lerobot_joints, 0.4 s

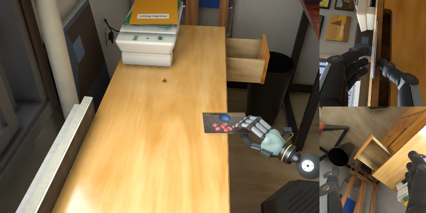R joints 132 15 -122 89 -73 41 68, 557 -101 1159, 0 0 -100, 0 100 0, 126, tips 0 -75 145, 23 74 147, 0 74 147, -23 74 147. L joints -51 37 -29 102 66 28 41, 270 372 823, 99 14 1, 1 -1 -100, 16, tips 0 18 145, 23 -16 146, 0 -16 146, -23 -16 147. Torso joints 762. Camera -222 1063 1571, 63 -46 -63, -60 -80 -2
{"right_j1.pos": 132.3, "right_j2.pos": 15.3, "right_j3.pos": -121.9, "right_j4.pos": 88.8, "right_j5.pos": -72.7, "right_j6.pos": 40.5, "right_j7.pos": 68.0, "right_grip.pos": 100, "right_thumb_x.pos": 0.0, "right_thumb_y.pos": -75.3, "right_thumb_z.pos": 145.1, "right_index_x.pos": 23.0, "right_index_y.pos": 73.6, "right_index_z.pos": 146.7, "right_middle_x.pos": 0.0, "right_middle_y.pos": 73.6, "right_middle_z.pos": 146.7, "right_ring_x.pos": -23.0, "right_ring_y.pos": 73.6, "right_ring_z.pos": 146.7, "left_j1.pos": -51.2, "left_j2.pos": 36.6, "left_j3.pos": -28.8, "left_j4.pos": 102.5, "left_j5.pos": 65.5, "left_j6.pos": 28.1, "left_j7.pos": 40.8, "left_grip.pos": 13, "left_thumb_x.pos": 0.0, "left_thumb_y.pos": 17.8, "left_thumb_z.pos": 144.7, "left_index_x.pos": 23.0, "left_index_y.pos": -15.7, "left_index_z.pos": 146.3, "left_middle_x.pos": 0.0, "left_middle_y.pos": -16.2, "left_middle_z.pos": 146.2, "left_ring_x.pos": -23.0, "left_ring_y.pos": -16.1, "left_ring_z.pos": 146.8, "t1.pos": 761.6}

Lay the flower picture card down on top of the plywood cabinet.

{"right_j1.pos": 132.3, "right_j2.pos": 15.3, "right_j3.pos": -121.9, "right_j4.pos": 88.8, "right_j5.pos": -72.8, "right_j6.pos": 40.5, "right_j7.pos": 68.0, "right_grip.pos": 100, "right_thumb_x.pos": 0.0, "right_thumb_y.pos": -75.3, "right_thumb_z.pos": 145.1, "right_index_x.pos": 23.0, "right_index_y.pos": 73.6, "right_index_z.pos": 146.8, "right_middle_x.pos": 0.0, "right_middle_y.pos": 73.6, "right_middle_z.pos": 146.8, "right_ring_x.pos": -23.0, "right_ring_y.pos": 73.6, "right_ring_z.pos": 146.8, "left_j1.pos": -51.1, "left_j2.pos": 36.6, "left_j3.pos": -28.7, "left_j4.pos": 102.3, "left_j5.pos": 65.3, "left_j6.pos": 28.0, "left_j7.pos": 41.0, "left_grip.pos": 12, "left_thumb_x.pos": 0.0, "left_thumb_y.pos": 16.7, "left_thumb_z.pos": 144.8, "left_index_x.pos": 23.0, "left_index_y.pos": -14.8, "left_index_z.pos": 146.3, "left_middle_x.pos": 0.0, "left_middle_y.pos": -16.5, "left_middle_z.pos": 146.3, "left_ring_x.pos": -23.0, "left_ring_y.pos": -14.7, "left_ring_z.pos": 146.8, "t1.pos": 761.6}
